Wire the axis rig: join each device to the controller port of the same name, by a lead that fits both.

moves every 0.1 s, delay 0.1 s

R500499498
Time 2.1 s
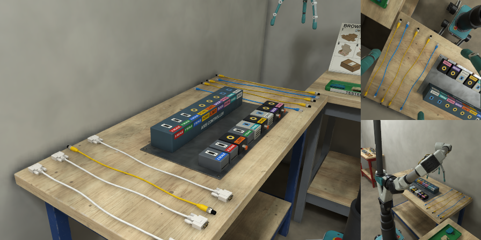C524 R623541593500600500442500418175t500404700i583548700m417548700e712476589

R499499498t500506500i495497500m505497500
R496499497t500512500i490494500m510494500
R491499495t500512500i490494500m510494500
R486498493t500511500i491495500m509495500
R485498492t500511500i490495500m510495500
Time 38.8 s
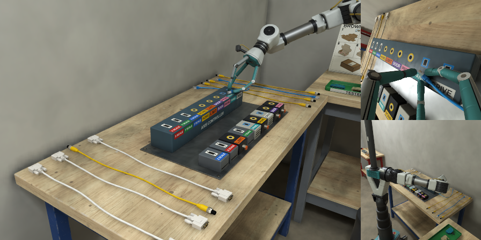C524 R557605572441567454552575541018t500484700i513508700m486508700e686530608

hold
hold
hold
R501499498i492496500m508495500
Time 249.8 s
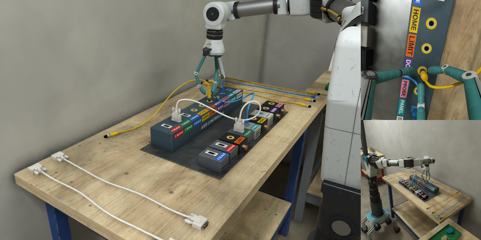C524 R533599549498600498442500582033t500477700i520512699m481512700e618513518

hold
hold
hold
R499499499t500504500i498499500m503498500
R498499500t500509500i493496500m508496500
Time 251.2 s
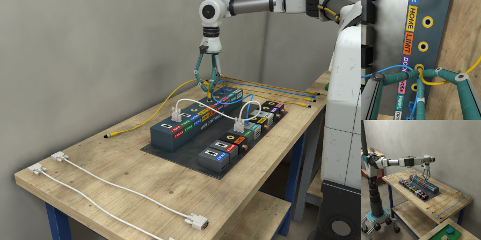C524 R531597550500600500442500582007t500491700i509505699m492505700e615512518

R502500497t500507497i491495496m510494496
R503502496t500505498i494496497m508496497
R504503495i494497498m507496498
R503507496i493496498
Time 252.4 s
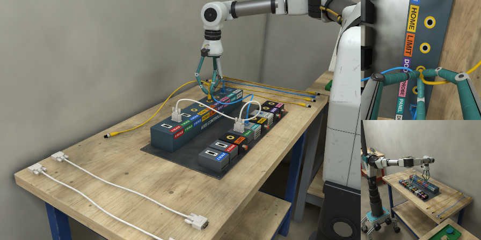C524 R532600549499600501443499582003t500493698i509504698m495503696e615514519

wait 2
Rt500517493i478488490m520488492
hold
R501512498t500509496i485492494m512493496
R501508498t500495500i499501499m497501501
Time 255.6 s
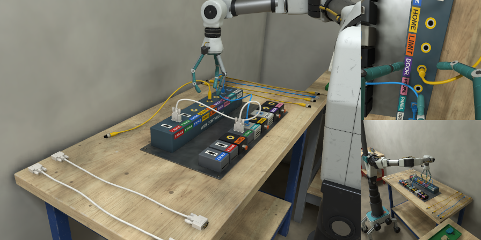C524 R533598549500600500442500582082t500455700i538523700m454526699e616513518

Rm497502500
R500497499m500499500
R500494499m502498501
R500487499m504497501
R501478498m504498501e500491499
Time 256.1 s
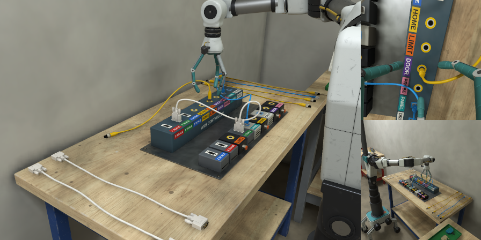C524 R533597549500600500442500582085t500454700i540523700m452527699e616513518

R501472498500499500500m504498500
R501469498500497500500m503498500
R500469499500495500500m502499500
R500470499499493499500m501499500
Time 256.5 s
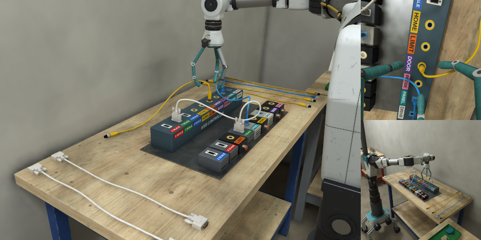C524 R533591549500600500442500582081t500454700i540523700m458524699e617510518

R500470499499491499500
R501471499499490499500
R501471498499490499500
R500471498500490499500
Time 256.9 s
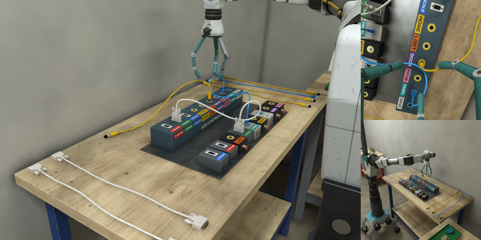C524 R533581549501600499435501576080t500454700i540523700m460523699e616507517

R500471498500491499500
R500472499500491499500
R500471499499491499500
R501470499499491499500
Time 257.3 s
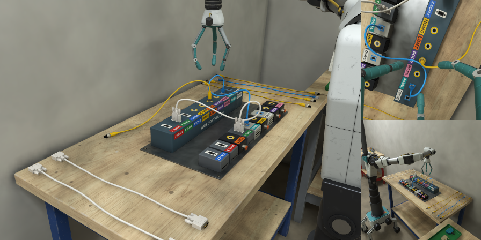C524 R533573549502600499428502569080t500454700i540523700m460523699e615505517

R500465499499492499500
R500458498500494499500e492484496
R500454498e492482495
R501456498e493482495
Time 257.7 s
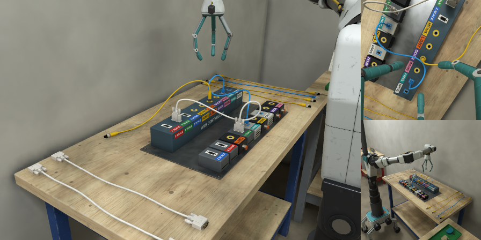C524 R533563549503600498422503562080t500454700i540523700m460523699e613501516

R501466498
R501479498
R500489498
hold
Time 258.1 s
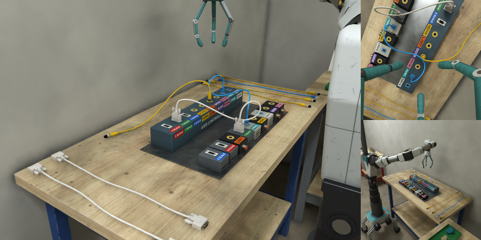C524 R533552549503600498421503561080t500454700i540523700m460523699e611496515

hold
hold
hold
R495499497499504500500t500506499i495497499m505497500
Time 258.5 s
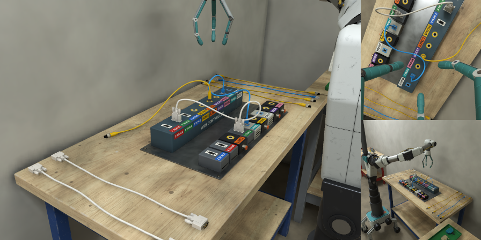C524 R533551549503600498421504561080t500454700i540523700m460523699e611496515

R489499495498509499500t500511499i490494499m510495500
R478499491497517497500t500512500i490494500m510494500
R468499488496525495500t500511500i490494500m510494500
R460498485494531495500t500511500i490494500m510494500
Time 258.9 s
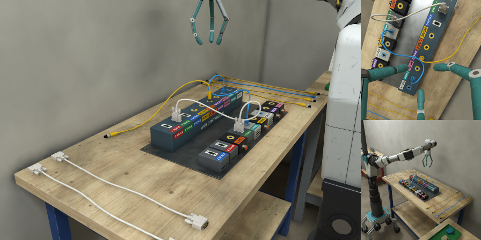C524 R529551548504600495428506569056t500466699i530517699m469518699e608496515

R456498484493534495500t500511500i490494500m510494500
R456498484492535495500t500501500i499499500m501500500
R456499484492536496500t500510497i487492496m514492496
R457499485492536497500t500502500i498499500m502499500
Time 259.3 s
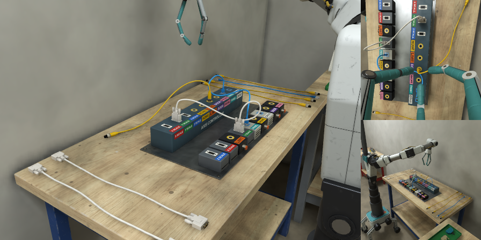C524 R516550543507599485458516589036t500476699i521512699m478513699e592495513

R457499485492536498500t500502501i498499501m502499501
R458499485491536499500t500501501i496498500m504498500
R458499485491536500500t500518494i477487491m524486491
R458499485491536501500t500503499i497498499m503498499
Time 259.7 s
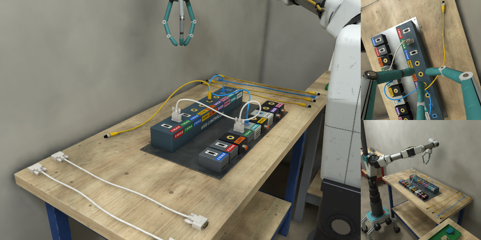C524 R502550538501597475495526597018t500482699i512507698m487507698e577498509

R459499484491536502500t500494502i509505503m491505503
R460500484491536503500
R460503484491535504500
R459514484490531505500i502501501
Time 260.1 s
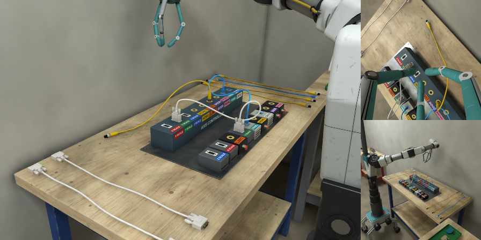C524 R488550533488594467531535588023t500481699i515509699m484509699e569502507

R458527483489526506500
R456543483487520508500e496534505
R456555483486516510500
R460562484487512510500
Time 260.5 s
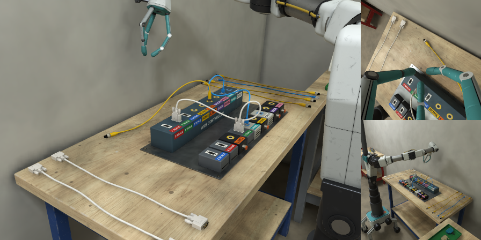C524 R473559528473588461551547572025t500481699i517509700m484509699e569508509

R466565486488511511500
R475564487489509510500
R483563489490509510500
R489561490490508510500
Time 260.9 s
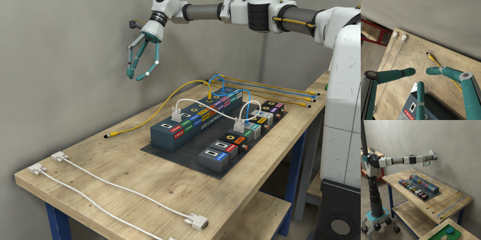C524 R462579524459579454552562559025t500481699i517509700m484509699e569522510

R491561490491508510500
R492561490491508510500
R492560490492508510500
R492559490492508509500
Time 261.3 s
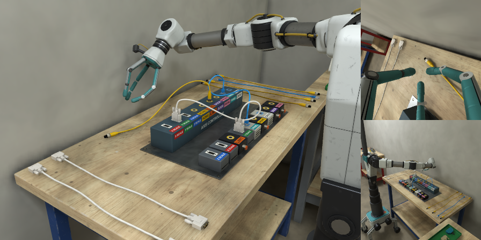C524 R457598521448569450550572548025t500481699i517509700m484509699e573537512

R493557491493507509500
R494547491494506508500
R496536493495505506500
R498520495
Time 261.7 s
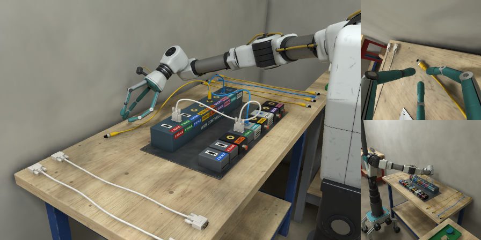C524 R454614519438560449546580538025t500481699i517509700m484509699e575552510

hold
hold
hold
hold
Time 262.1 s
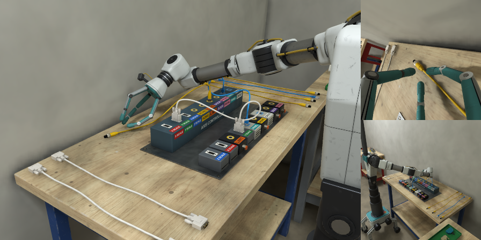C524 R454618518436557449545582535025t500481699i517509700m484509699e576556508

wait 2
R496499495
R492500491500499500500
R485501486
R481502483501498500500
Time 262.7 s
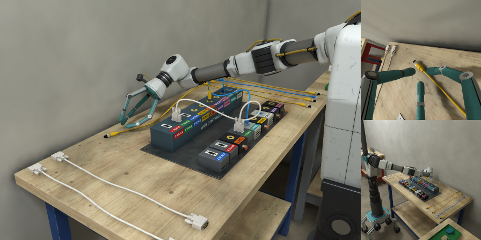C524 R452618517436557449545582535025t500481699i517509700m484509699e575556508

R479503482
R480505481
R483508484500499500500
R487511487
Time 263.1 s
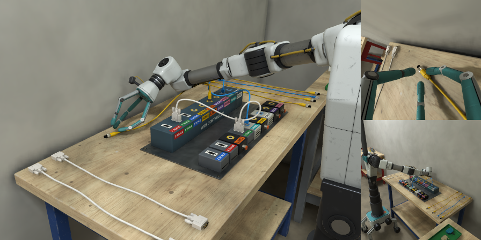C524 R446620512437558448544582537025t500481699i517509700m484509699e569557505

R491512490
R495510494
R498507496
R500505497
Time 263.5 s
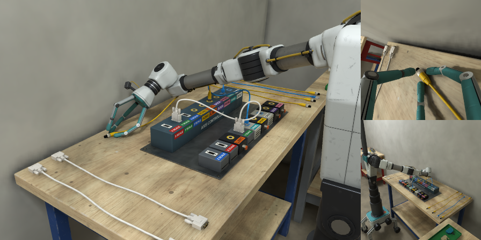C524 R443624510437557447544582537025t500481699i517509700m484509699e564560501

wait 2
Ri500503500m500502501
Rm500503501
hold
Ri500504501m500504501
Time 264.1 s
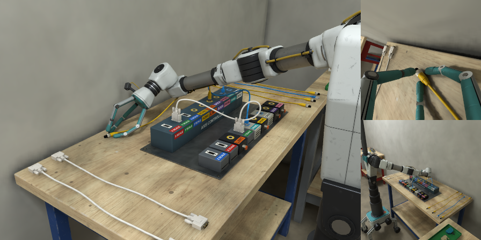C524 R443624510437557448544582537023t500481699i516507699m484507699e562561500

Ri486494499m515494499
Ri486495499m515495499
Ri490497500m510497500
Ri491502499m509502499
hold
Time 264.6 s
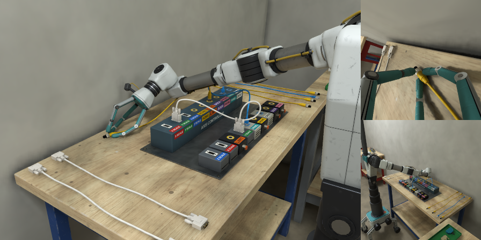C524 R443625510437557448544582537016t500481699i512503701m489503701e562561500

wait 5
R501494498501500499500
R501487497502500498500
R501477497503500497500
R500470498503500497500e507475512
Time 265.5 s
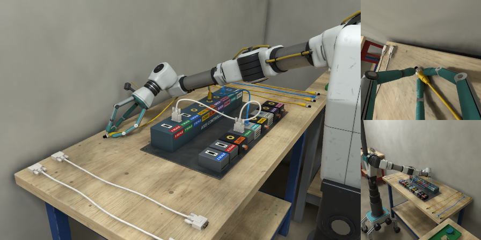C524 R443624509438558448545581537017t500481699i512506701m489506702e563560500

R500469498503500497500e504475511
R500474498503500497500e502479508
R501482497
R501490498
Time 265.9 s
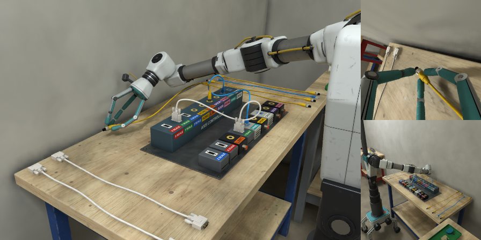C524 R443616509439562450547579540017t500481699i512506701m489506702e566552505

R501495498500500499500
hold
hold
hold
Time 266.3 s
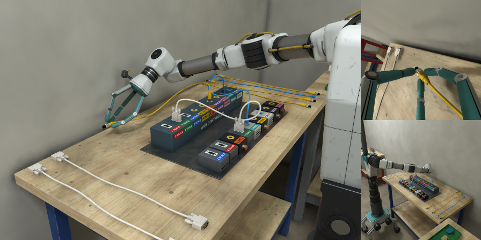C524 R443614509440563450548578540017t500481699i512506701m489506702e566551506

R504489499501498499500
R508478500503495497500
R514459503506490494500
R520443504508486492500
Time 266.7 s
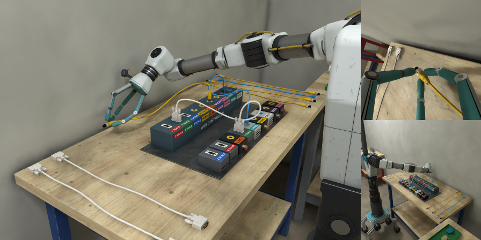C524 R444612509442564450549577542017t500481699i512506701m489506702e566549506

R525430506511483490500
R528424506512481490500
R530421505513480490500
R531420505513479490500
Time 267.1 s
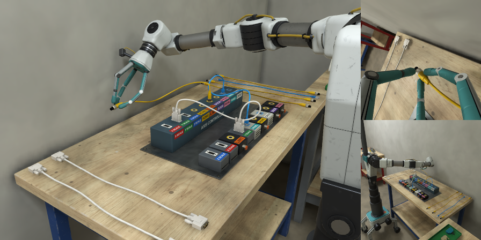C524 R451594512456574449547568557017t500481699i512506701m489506702e564535507

R531420504514479490500
R532420504514479491500
R533421503515479492500
R536426504515480493500
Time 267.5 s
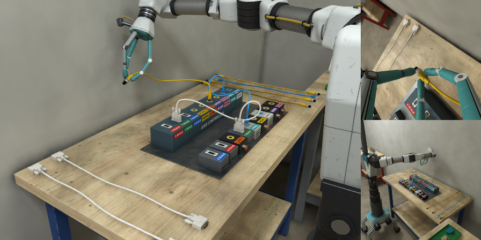C524 R461571514475584452538554575017t500481699i512506701m489506702e558518504

R544440506515480494500
R553457509515481495500e530458507
R564476512515481496500e551466519
R573489515514482496500
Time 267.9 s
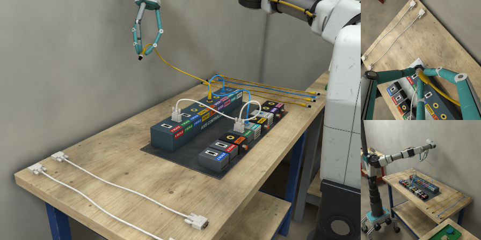C524 R474551517490592463523538589017t500481699i512506701m489506702e561503503

R578498515514482497500
R580502516514482498500
R580504515514482499500
R580504515514482500500
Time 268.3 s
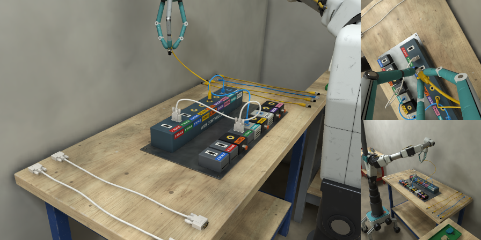C524 R495549523498597475508525596017t500481699i512506701m489506702e583495510

R580504515514482500500e580502510
R580503515514482501500e581507506
R581503515514482501500e582513502
R581504515514483502500e583521498
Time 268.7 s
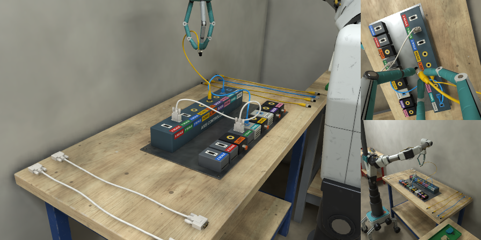C524 R523551530501600493487507599017t500481699i512506701m489506702e609495514

R581505516513483503500
R581505516513483503500
R581505516513482504500
R581505516513482504500
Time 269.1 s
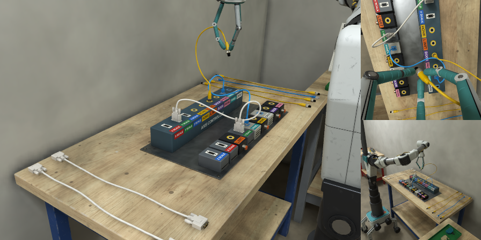C524 R545553536498600506471494595017t500481699i512506701m489506702e635503513

R581505516513483505500
R579508516513484505500
R568515514512486506500
R555525510511489506500
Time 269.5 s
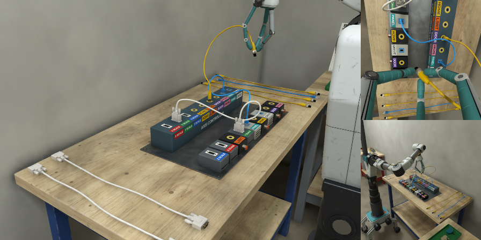C524 R573555543488597520452477585017t500481699i512506701m489506702e659521506

R536538505511493506500
R522549501511497506500
R512555499511499506500
R508558498510500506500e529545457
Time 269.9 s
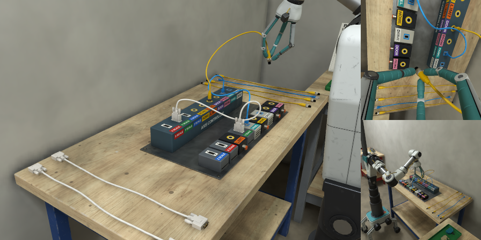C524 R587565547479593530446464576017t500481699i512506701m489506702e673541494

R506559497510500506500e526545455
R505560497510500507500e523545452
R505560496510500507500e521542450
R505557497509500507500e521531451
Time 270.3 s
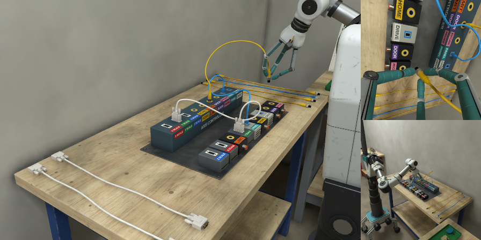C524 R589581548474589539449454572017t500481699i512506701m489507702e681554481

R504551497507500505500e520514461
R503542498505500504500e518500471
R501530498e514491484
R501519498e511490490
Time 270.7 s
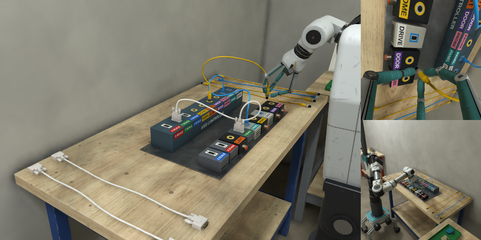C524 R590600548468582547452443567017t500481699i512506701m489507702e687560469

R500510499e506491497
R500504499501500500500
hold
hold
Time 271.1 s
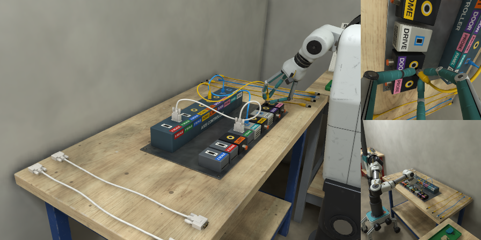C524 R590605548467581548453442566018t500481699i512506701m489507702e690557467

hold
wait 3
R498499499
hold
hold
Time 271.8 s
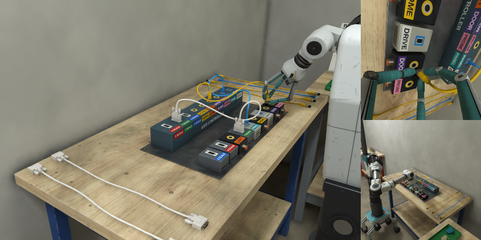C524 R590605548467581549453442566018t500481699i512506701m489507702e690557467

hold
hold
R500499498499500501500
R501501498498500503500e503494497
R501503499e505491497
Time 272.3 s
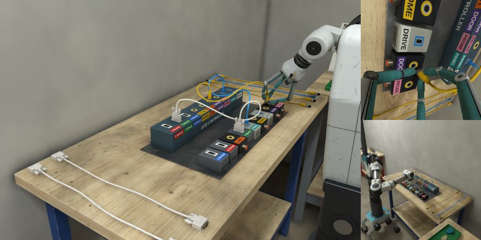C524 R590606548467581548453442566018t500481699i512506701m489507702e690557467

R502504499498500504500e505490496
R501504499e504490498
R501503499e503490499
R500502499
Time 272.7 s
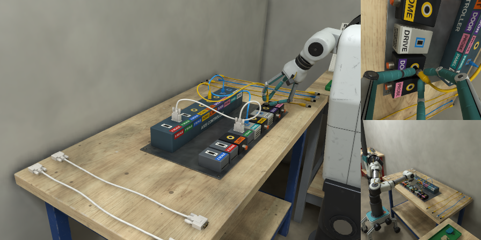C524 R590607548464581546455442568018t500481699i512506701m489507702e691554466

hold
hold
hold
R499500498e501497500
R500502498501500500500e503493499
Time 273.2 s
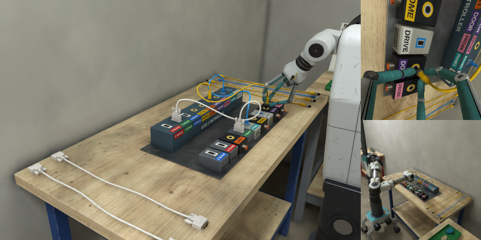C524 R590608548464581546455441568018t500481699i512506701m489507702e692552466

R500503498e503488501
R500504498e503488501
hold
hold
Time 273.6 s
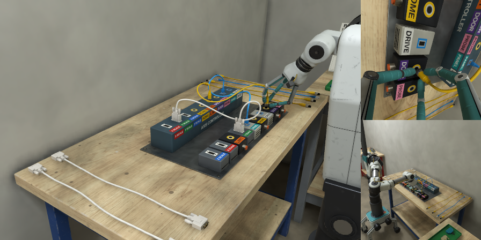C524 R590609547464581547456441567018t500481699i512506701m489507702e693550467

hold
hold
R500501499
R500502499
R499502500496500497500
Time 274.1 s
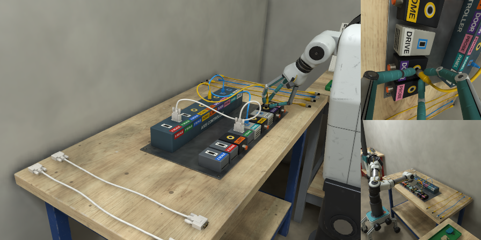C524 R590609547464580547456441567018t500481699i512507701m489508702e693549467

R499501501491500494500
R497499503486499490500
R497499504482499487500
R496498504480499486500e470477549
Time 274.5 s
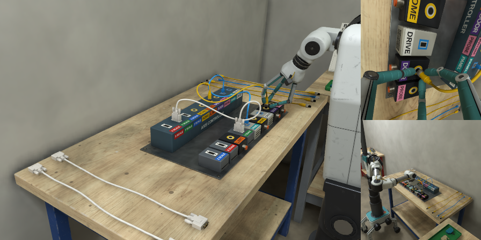C524 R590609547469586540452450572019t500481699i512508702m489509702e691546472

R496497504479499485500e465477550
R496497504479499485500e461477549
R496497504479499485500e459475547
R496498504480499485500e460476542
